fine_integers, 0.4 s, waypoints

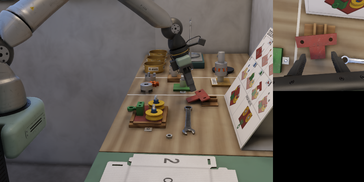R 400 -549 64, 0 -30 -95, -98 -18 5, 62. Camera -811 -531 459, 94 14 -32, 14 -99 -4
40024,-54856,6398,22236,-18468,2900,6212

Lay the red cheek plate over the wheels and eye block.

40297,-55919,2237,22120,-18439,3044,6212
